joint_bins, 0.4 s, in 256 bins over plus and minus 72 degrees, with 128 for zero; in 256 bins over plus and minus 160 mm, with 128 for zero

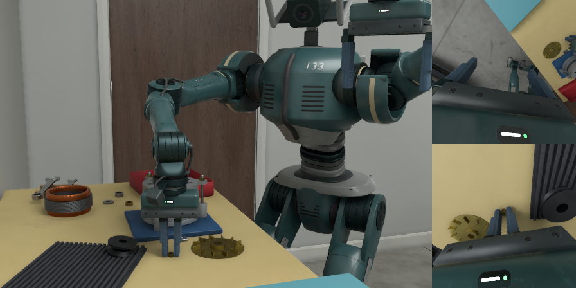R joints 85 4 -104 55 -87 75 13, 559 -19 14, 1 0 -100, 62 -79 0, 12. L joints 141 52 -122 83 -62 104 -154, 455 352 356, 0 0 -100, 0 -100 0, 110. Torso joints 355. Base. Camera 1206 612 381, -77 -61 -17, -62 78 1

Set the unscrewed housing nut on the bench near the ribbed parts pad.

128 128 128 128 128 128 128 57 128 128 128 128 128 128 128 255 128 128 128 128
